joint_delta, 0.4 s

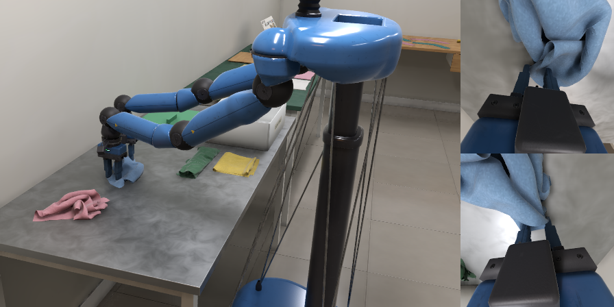R joints -11 61 22 0 -83 -89, 715 -95 815, 0 0 -100, 99 17 0, 31. L joints -14 49 47 0 -96 -82, 680 70 818, 0 0 -100, -100 9 0, 31. Torso joints 591. Base. Camera -180 1552 1612, 25 -89 -38, -96 -29 4

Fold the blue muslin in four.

R500510474500516500501 L500500495500505505500 B500500500
